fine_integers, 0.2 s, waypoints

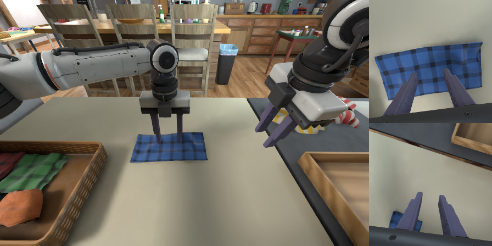R 426 -209 906, 21 0 -98, -96 -17 -21, 36. L 496 51 821, 0 0 -100, 2 -100 0, 56. Base. Head 0 40. Camera 155 0 1174, 77 0 -64, 0 -100 0
42577,-20899,90560,-22893,19376,-2468,3559,49617,5090,82053,-31388,-268,35,5592,0,0,0,-1,6970

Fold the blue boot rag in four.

42580,-20894,90558,-22894,19375,-2468,3559,49517,4990,80853,-31387,-405,35,5592,-14,0,0,-1,6973
